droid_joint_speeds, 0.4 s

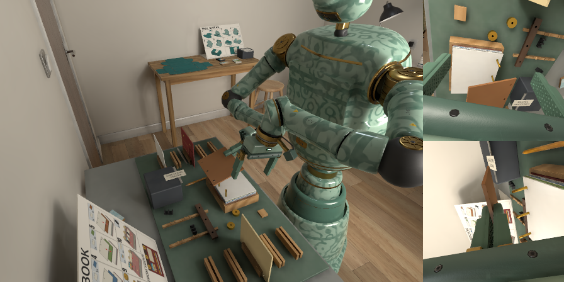R joints 52 25 -97 123 10 -126 45, 440 -60 141, 96 -1 -27, -27 0 -96, 3. L joints 93 41 -90 122 100 -95 21, 449 116 191, 24 -13 -96, 97 1 24, 110. Torso joints 308. Base. Camera 799 627 699, -33 -77 -54, -91 41 -2

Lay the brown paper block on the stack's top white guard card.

[-0.25, -0.29, -0.32, -0.57, -0.66, -0.15, 0.38, 1.00, 0.09, -0.06, 0.07, -0.34, 0.72, -0.06, -0.31, 0.00, 0.000, 0.000, 0.000, 0.000]
